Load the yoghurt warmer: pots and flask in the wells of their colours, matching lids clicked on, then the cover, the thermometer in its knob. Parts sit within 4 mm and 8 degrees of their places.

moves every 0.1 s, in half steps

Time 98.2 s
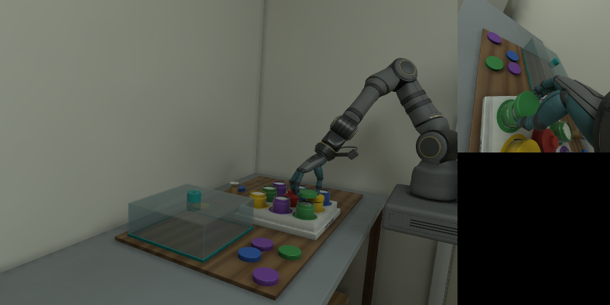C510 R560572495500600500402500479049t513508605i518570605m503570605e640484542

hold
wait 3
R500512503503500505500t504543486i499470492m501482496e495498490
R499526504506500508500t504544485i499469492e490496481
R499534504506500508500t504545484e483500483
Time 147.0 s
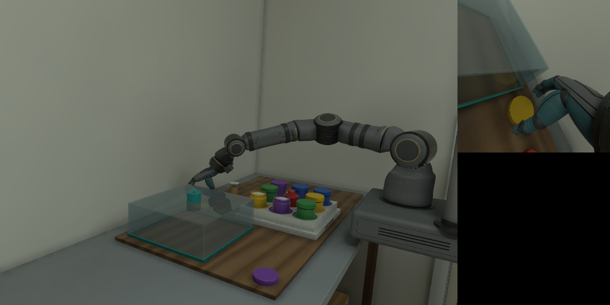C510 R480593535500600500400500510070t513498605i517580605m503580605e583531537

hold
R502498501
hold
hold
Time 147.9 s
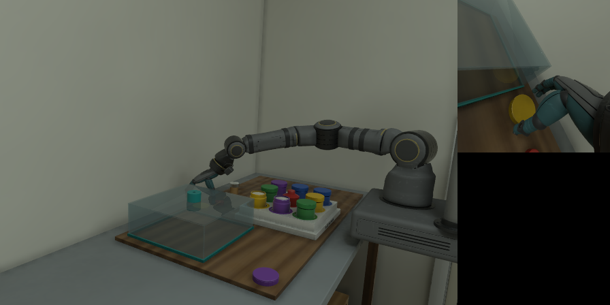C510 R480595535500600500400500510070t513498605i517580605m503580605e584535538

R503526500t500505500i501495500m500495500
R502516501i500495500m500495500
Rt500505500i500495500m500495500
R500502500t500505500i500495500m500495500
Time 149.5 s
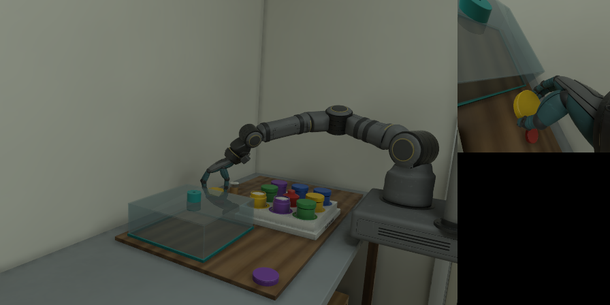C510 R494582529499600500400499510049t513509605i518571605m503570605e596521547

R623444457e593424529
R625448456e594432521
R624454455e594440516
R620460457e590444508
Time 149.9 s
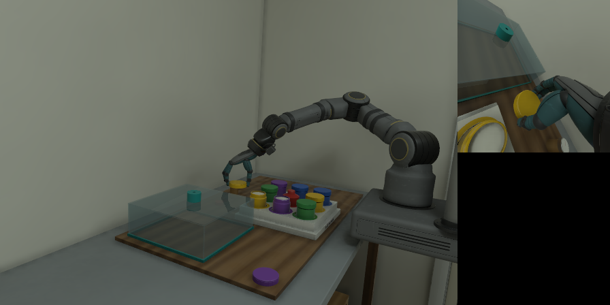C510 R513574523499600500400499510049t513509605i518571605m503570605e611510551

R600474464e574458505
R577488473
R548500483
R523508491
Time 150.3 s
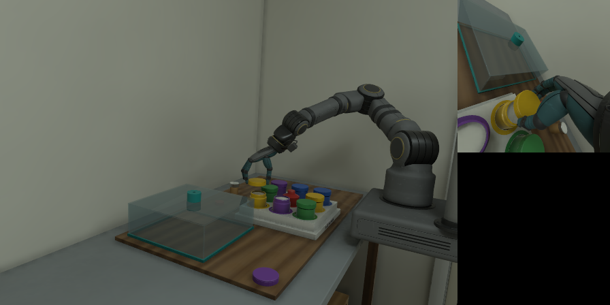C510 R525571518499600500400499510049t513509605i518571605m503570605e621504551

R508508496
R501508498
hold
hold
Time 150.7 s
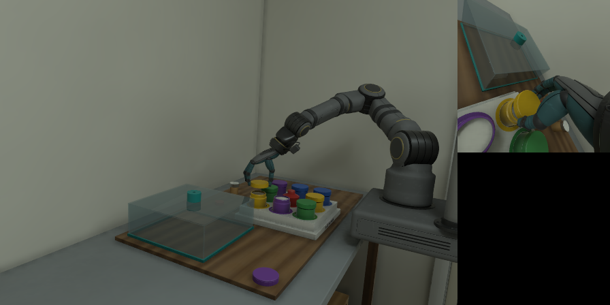C510 R527572517500600500400500510049t513509605i518571605m503570605e621504551

hold
hold
R500512503t505543485i499469492m501484496
R500524503t505544484i499468491
R499534502
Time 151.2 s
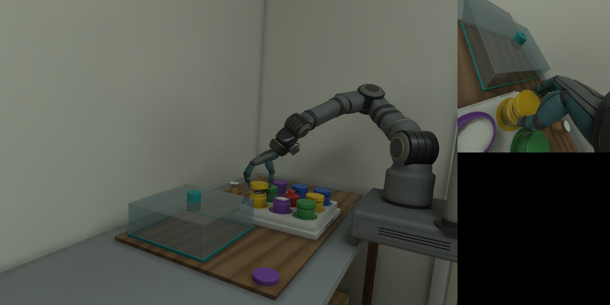C510 R527574517500600500400500510048t513509605i518571605m503569605e621504552

R499536502
R500534500
R500532500
R500530500
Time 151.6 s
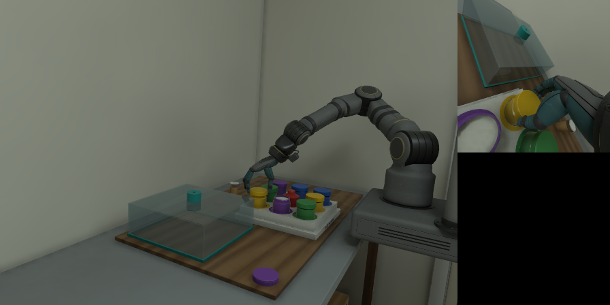C510 R527579517500600500400500510048t513509605i518571605m503570605e619506552

R500526500
R502524501
R502526501
hold
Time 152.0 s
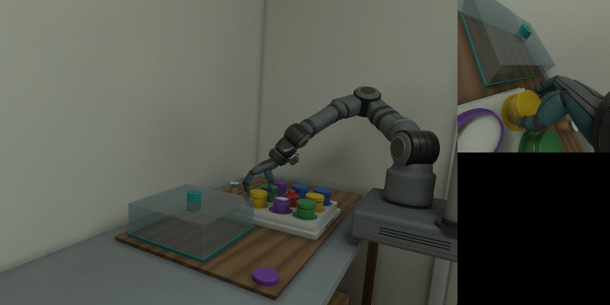C510 R527581517499600500400499510048t513509604i518570605m503569605e618506552

R502520501
R502508501
R502496501e503502500
R502486501e506498500
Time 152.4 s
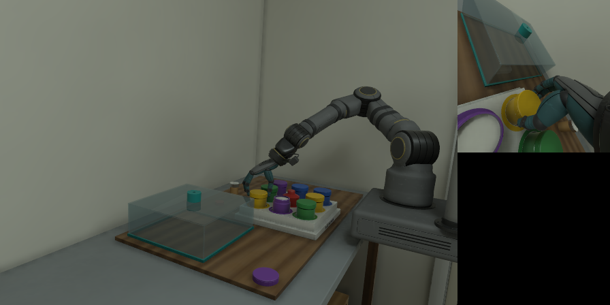C510 R527581517499600500400499510048t513509604i518570605m503569604e618506552

R503478500e508494499
R503478500
hold
hold
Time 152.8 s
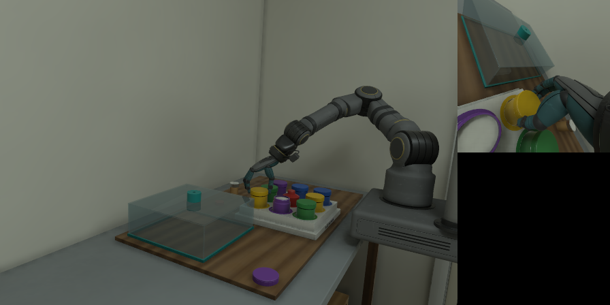C510 R527578517500600500400500510048t513508604i518570605m503569605e619506552

hold
hold
R499506502
R499512502t503536491i499476496m500488498
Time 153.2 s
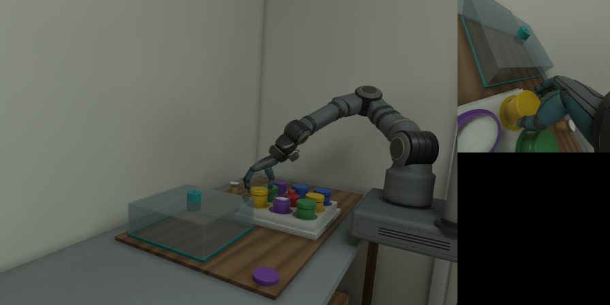C510 R527578517500600500400500510048t513508604i518570605m503569605e619506552

R500516500t501513499i500492500m500496500
R500512500t500499500i500501500m500501500
Rt500499500
R500498503t500499500i500501500m500502500
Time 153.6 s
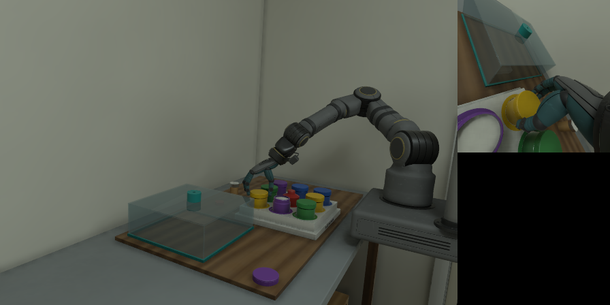C510 R527580517500600500400500510053t513505604i518572605m503570605e619506552

R497478503t500499500i500502500m500502500
R492456509t500496499i500505500m500505500
R474444525t500498500m500504500
R453448547t501500500i499502500m501501500e492506501
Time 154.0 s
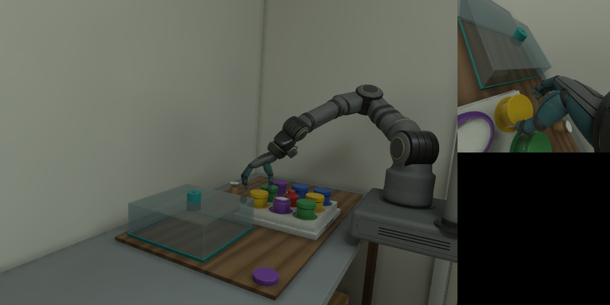C510 R526575518500600500400500510060t513503604i518576605m503574605e620505552

R429482569t500503500i499498500m501498500e469530506
R415520583t500503500i499496500e450554510
R406554591m500498500e435570509
R405572592t500502500i500498500e431578505
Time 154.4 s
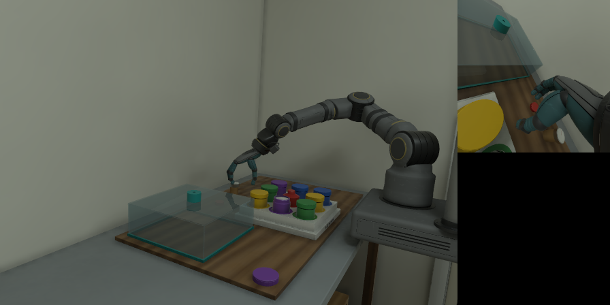C510 R514575529500600499400500510055t513505604i517573605m504573605e614511553

R405582592e426586498
R409586590e427588491
R422578578e436580486
R440566562e446564483
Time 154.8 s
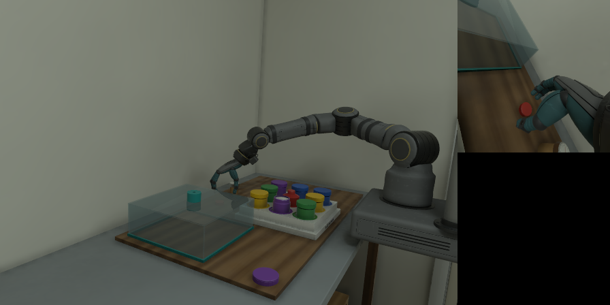C510 R500587543501600499400501510053t513506604i518572605m504572605e603524552

R462544539e466544487
hold
hold
hold
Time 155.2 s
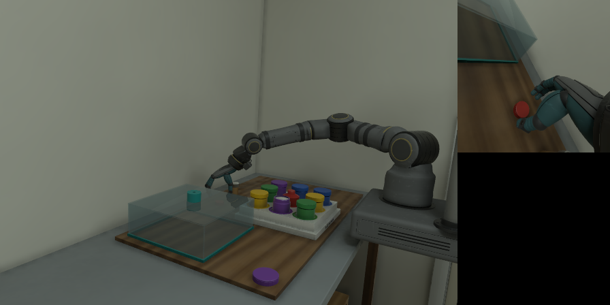C510 R496593548500600499400500510053t513506604i518572605m504572605e599529551

hold
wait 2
R500508500
R502518501
R503530500
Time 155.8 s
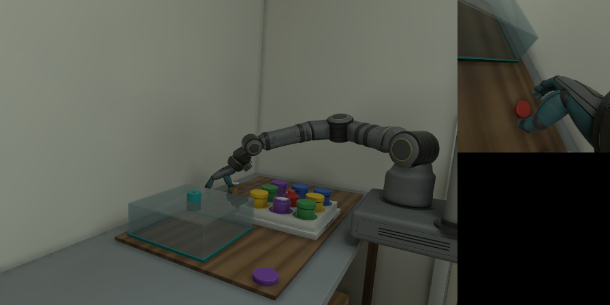C510 R496595548500600500400500510053t513506604i518572605m504572605e599530551

R503532500t500504500i500497500m500497500
R501528498t500506500i500495500m500495500
R500518500i500495500m500495500
Rt500505500i500495500m500495500
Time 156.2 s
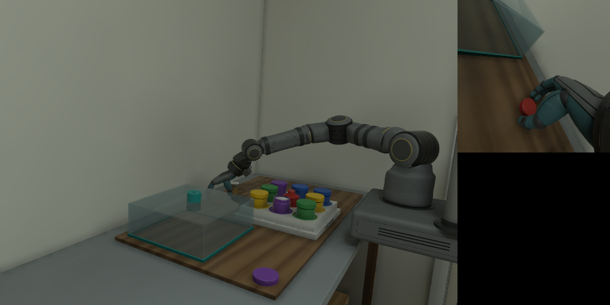C510 R496599548500600500400500510044t513511604i517568605m504567605e598531550

Rt500504500i500495500m500495500
Rt500504500i500495500m500495500
Rt500504500i500495500m500495500
Rt500504500i500495500m500495500
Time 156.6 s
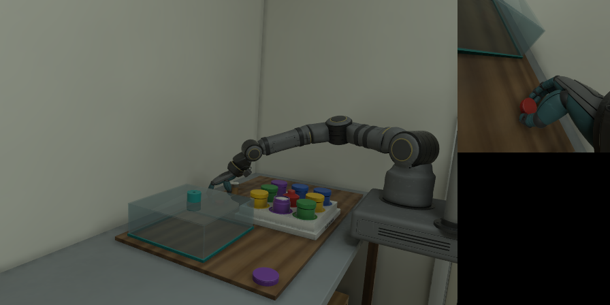C510 R496599548500600500400500510033t513516604i517562605m504561605e598532550

Ri500495500m500495500
Rt500503500i500495500m500495500
R502496501t500499500i500495500m500495500
R503480500t500503500i500498500m500500499
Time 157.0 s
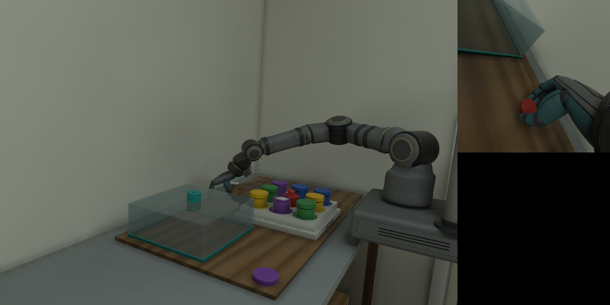C510 R496599548500600500400500510029t513516604i517558606m504557606e598532550

R507458498t500509499i500496499m500499499
R523428491500496500500t501515497i500494498m500498499e528462513
R544404482500492500500t501514497i500493498e549446520
R571398471501488498500i500492498m500495499e572436526
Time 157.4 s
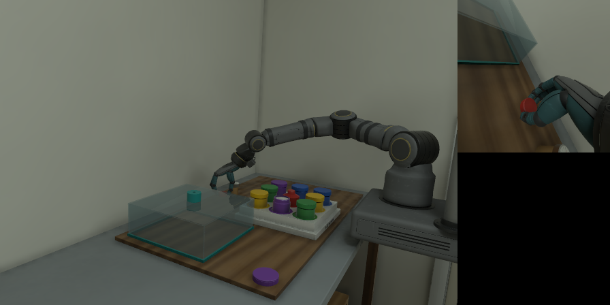C510 R498591547500600500400500508027t513519604i518558605m504558605e601527552

R592404462501484498500t500510498e589434528
R609422453501480498500t501511498e602436525
R622436448498478499500t501513497i499491497m500494498e610446522
R630450444498476499500t501514497e616454517
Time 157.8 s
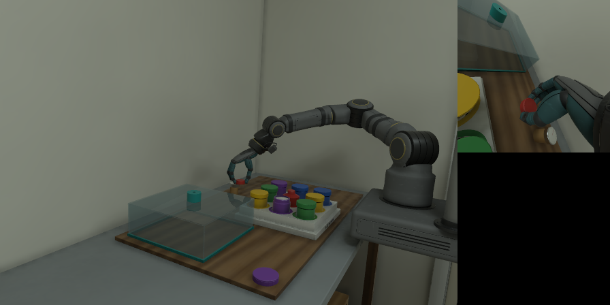C510 R515576539500600500400500498026t513519604i518557605m503557605e616517556

R634460443498476499500i499491498e618466512
R637468442498476499500e620476506
R637474442500476497500e619486501
R637478442500476497500e622496495
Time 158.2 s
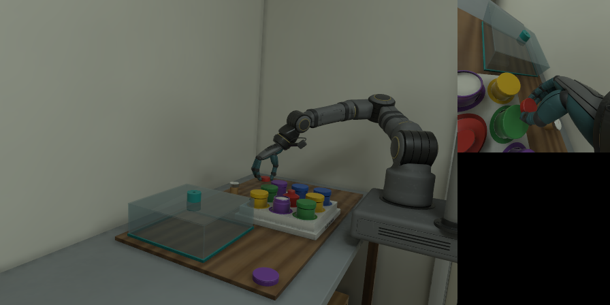C510 R536571530500600500401500486026t513519604i517557605m503557605e634512557

R630484445500476497500
R611494452498480499500
R585502464498484499500
R552510478
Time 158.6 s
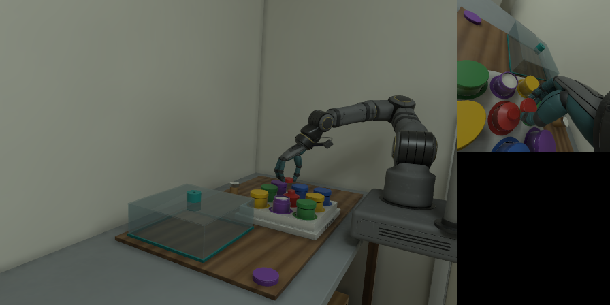C510 R552570523500600500403500476026t513519604i517557605m503557605e650512555

R526512488498494499500
R509512495t500510498i500494498m500496499
hold
hold
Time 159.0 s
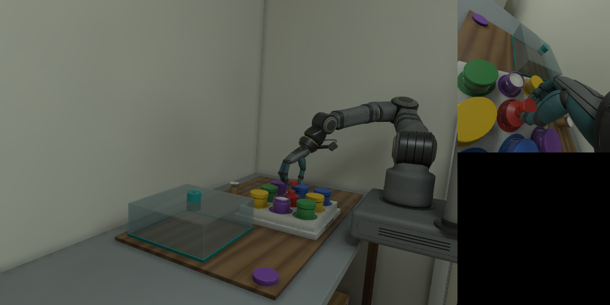C510 R554571522500600500403500474027t513518604i518557605m503557605e653513555

hold
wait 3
R497500500
hold
hold
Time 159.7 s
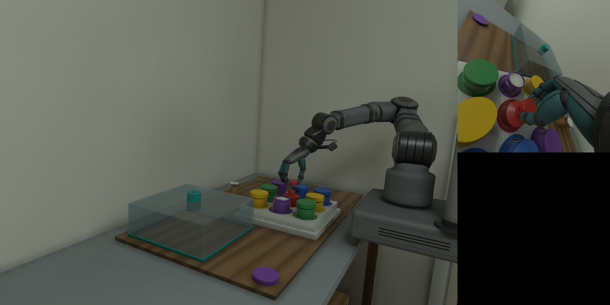C510 R554572522500600500403500474027t513518604i518557605m503557605e653513555

hold
R497502503503500505500
R499506504505500509500
R499512504
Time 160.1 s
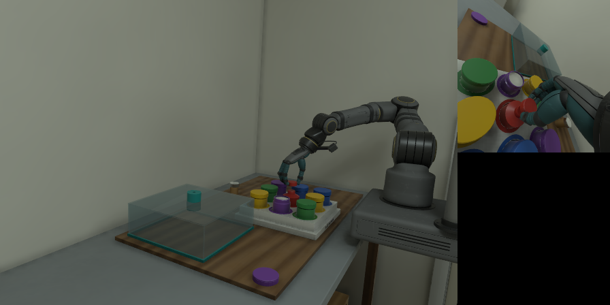C510 R554572523498600501403498474027t513518604i518557605m503557605e653513555

R500518503503500505500
R499526502
R500528500
R500528500
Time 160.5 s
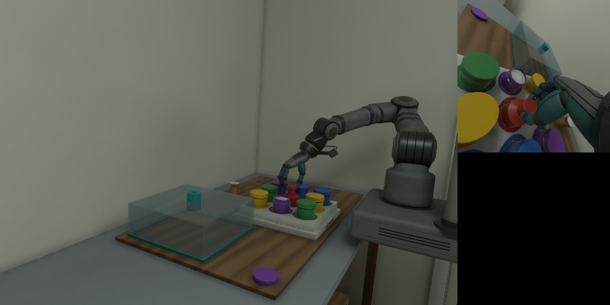C510 R554575523496600502403497474027t513518604i518557605m503557605e653513555

R500524500
R500518500e496508505
R499514502t500508498i500495499m501497499
Rt500503500i500498500m500499500
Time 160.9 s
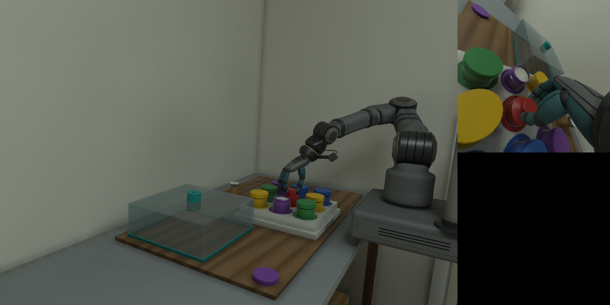C510 R554578523496600503404497474027t513518604i518557605m503557605e652513555

R499504502t500499500i500501500m500501500
Rt500499500i500502500m500502500
Rt500498500i500502500m500502500
Rt500498500i500503500m500503500
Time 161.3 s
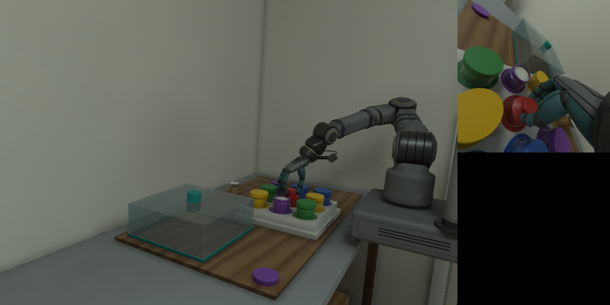C510 R554579523496600503404497474031t513516604i518559605m503559605e652514555

Rt500495500i500506500m500507500
Rt500494500i500508500m500508500
Rt500496500
hold
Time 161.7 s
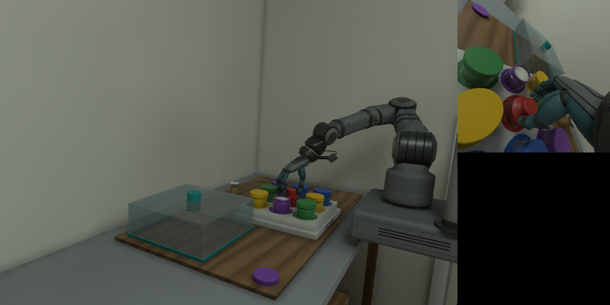C510 R554579523496600503404497474043t513511604i518566605m503567605e652514555

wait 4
R500496500
R500482500
R497468500t500498500i500502500m500502500
R480466496496500502500t500496500i500504500m500504500
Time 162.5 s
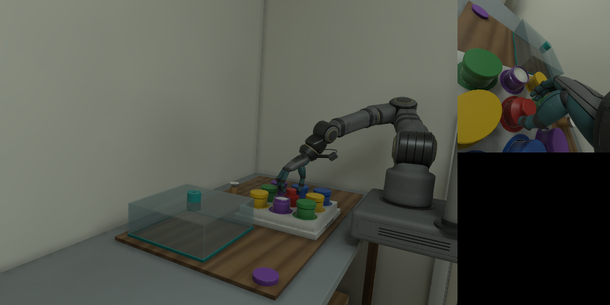C510 R554577523496600503404497474045t513510604i518568605m503568605e653513555

R461470494492500501500
R455480491492500504500t500498500
R460486492493500505500
R475494495
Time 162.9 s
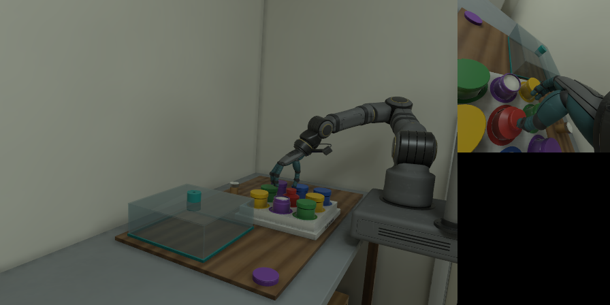C510 R548573521495600499404495474052t513507605i518571605m503572605e648514556

R486500498
hold
hold
hold
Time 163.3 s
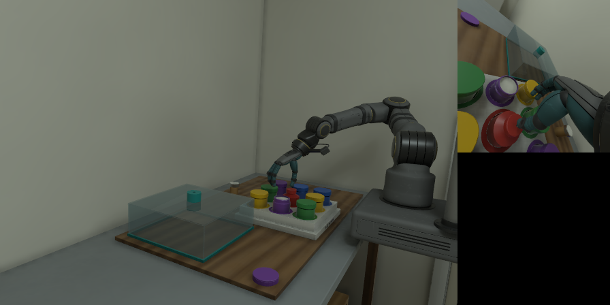C510 R546573521494600498404493474052t513507604i518571605m503572605e647514557

hold
R500506500
R500514500499498502500
R500522500
R499524502
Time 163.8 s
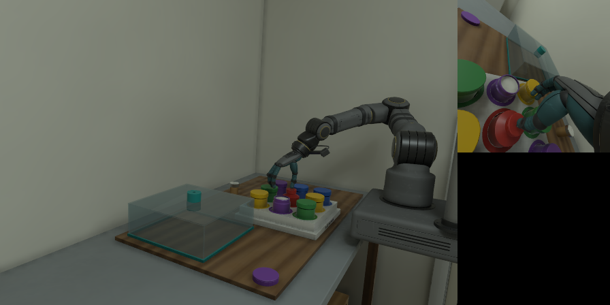C510 R546575521493600498404493474052t513507604i518571605m503572605e647514557

R499522502500500500500
R499526502
hold
R499522502
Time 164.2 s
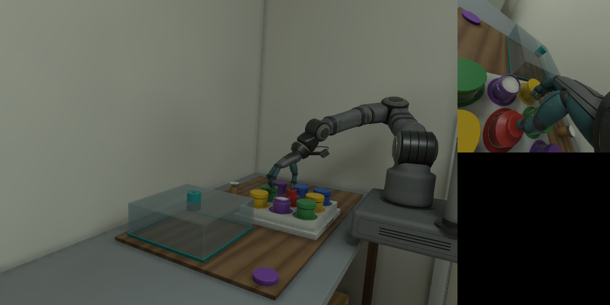C510 R546575521494600498404494474053t512506604i518571605m503572605e645514557

R500512503
R500502503
R500494503t502502501
R502490504t502501501i500501500
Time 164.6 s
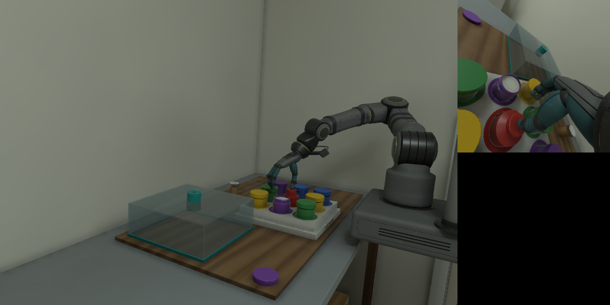C510 R546575521495600498404495474052t512507604i518571605m503572605e646513557

R518492507501500498500e524506499
R536496510502500494500
R545500512503500490500t500499500
R541504511503500490500
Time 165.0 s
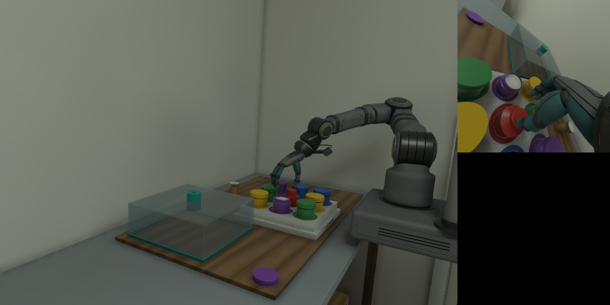C510 R550575522497600499404496474052t513507605i518572605m503572605e650514556

R526516509
R513524506t499502500i500497500m500497500
R503526503t499504500i500494500m500495500
R500520500m500495500
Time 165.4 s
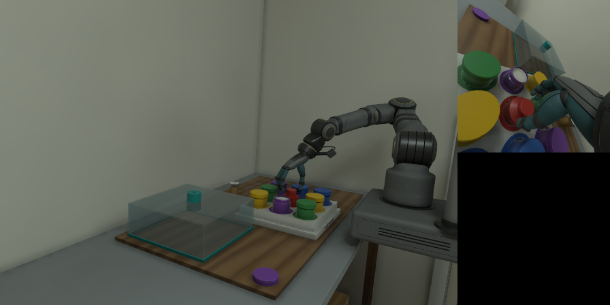C510 R554577523500600500404500474051t513507605i518571605m503570605e652514556

R500512500t500503500i500495500m500495500
Rt500504500i500495500m500495500
Rt500504500i500495500m500495500
Rt500504500i500495500m500495500
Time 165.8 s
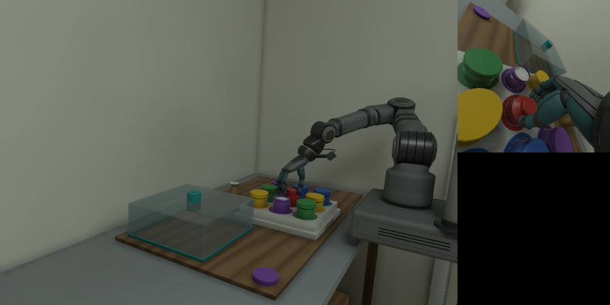C510 R554579523500600500404500474038t513513605i518563605m503563605e651514556

Rt500504500i500495500m500495500
Rt500505500i500495500m500495500
Rt500505500i500495500m500495500
Rt500505500i500501500m500494500
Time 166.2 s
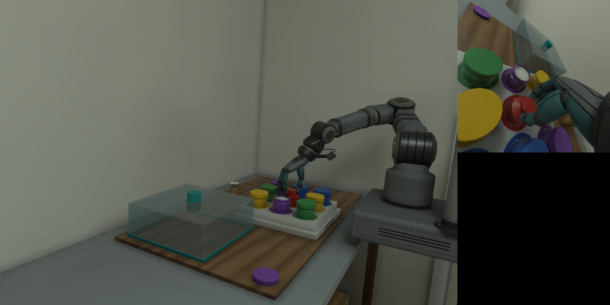C510 R554579523500600500404500474029t513517605i518559605m503557606e651514556

Rt500504499i500498499m500498499
Rt501510497i500494498m500497498
R500496500t501512497i500491498m501496498
R500490500i499493499
R500484500i499492499
R499484502t500512497m500495498
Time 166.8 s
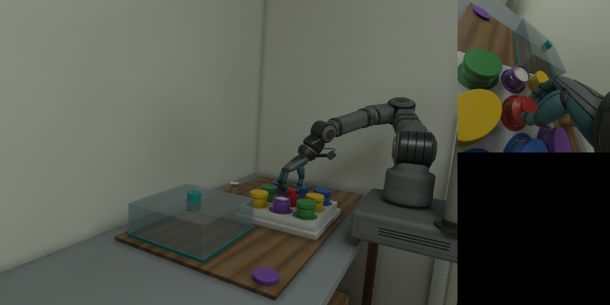C510 R554578523500600500404500474027t513518604i518558605m504558605e652514556

R499488502i500492498
R499490502
Rt501514497i500491497m500494498
Rt501516496i499490497
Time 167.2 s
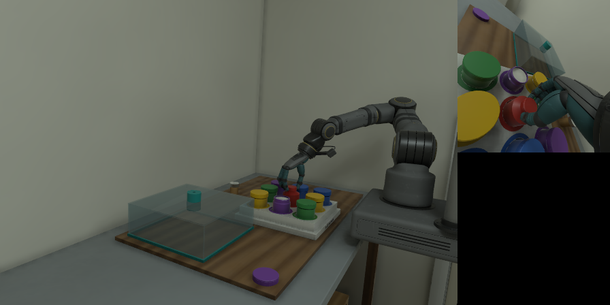C510 R554576523500600500404500474026t513518604i518557605m503557605e652514555

hold
hold
R500510500
R498518499t501512497i500493498m500496498
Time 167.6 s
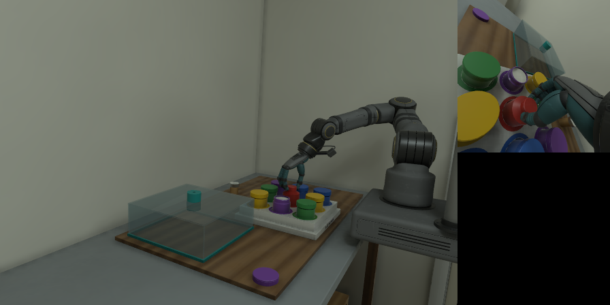C510 R554576523500600500404500474026t512518604i518557605m503557605e652514555

R498520499t500504500i500498500m500498500
R498516499t500499500i500501500m500501500
Rt500499500i500501500m500501500
R500500500t500499500i500502500m500502500
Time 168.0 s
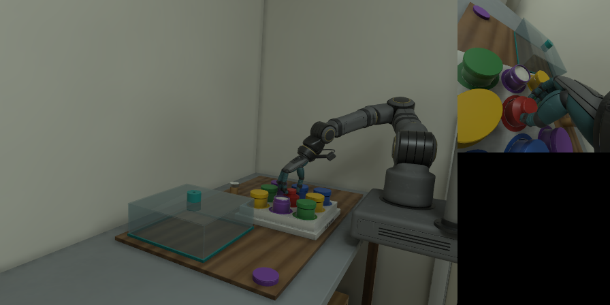C510 R554579523500600500404500474029t512516604i518558605m503558605e651514556

R498482499t500498500i500503500m500503500
R496460489
R488442464t501492500i500508500m500509500e485482496
R478436432t501487500i500513500m500514500e463468495
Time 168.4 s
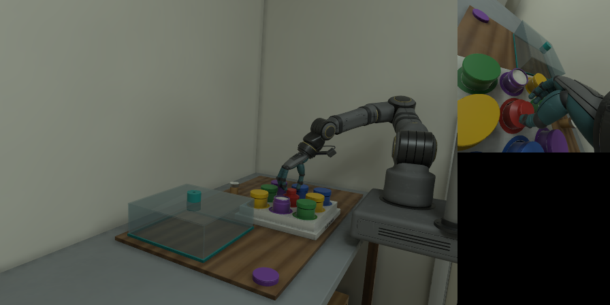C510 R553575521500600500404500474036t512513604i518562605m503562605e651512555

R468454401t500484500i500517500m501517500
R464478378t500489500i500514500m501514500
R460506367
R459522362e367442462
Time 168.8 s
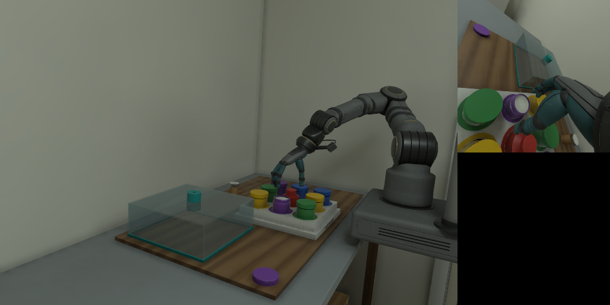C510 R548570505500600501404500474069t513498605i518579605m504580606e638504553

R459530362
R458532360
R459534362
R458534360e359498432
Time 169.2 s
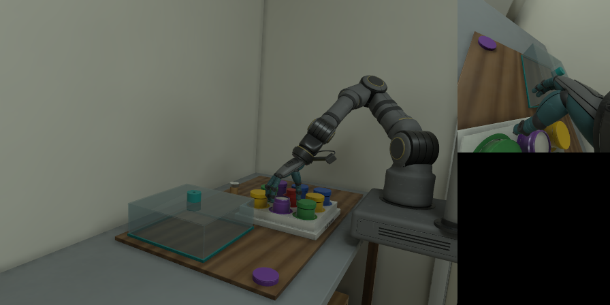C510 R541575484500600501404500474070t513498605i518580605m504581605e616497545

R459534362e363514427
R458534360e368528421
R459536362
R458536360
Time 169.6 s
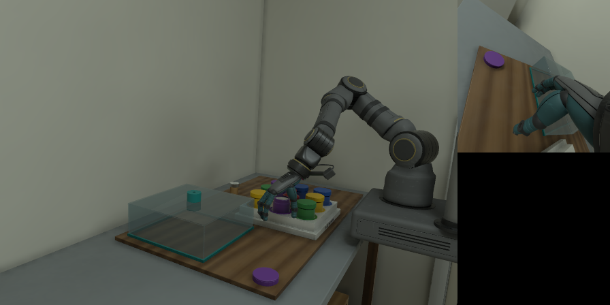C510 R534580463500600500404500474070t513498605i518580605m504581605e595500533

R461536360
R461536360
R462538361e421560389
R463540367
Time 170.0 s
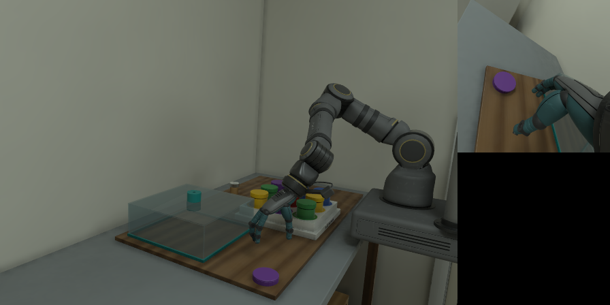C510 R528586441500600500404500474070t513498605i518580605m504581605e580507517

R469540388
R477538415
R486526449
hold
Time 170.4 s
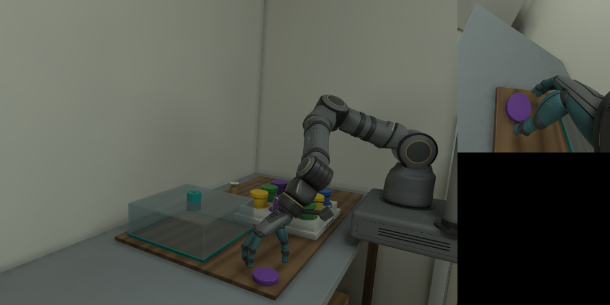C510 R523592426500600501404500474070t513498605i518580605m504581605e574515504

hold
hold
hold
hold
R502510501
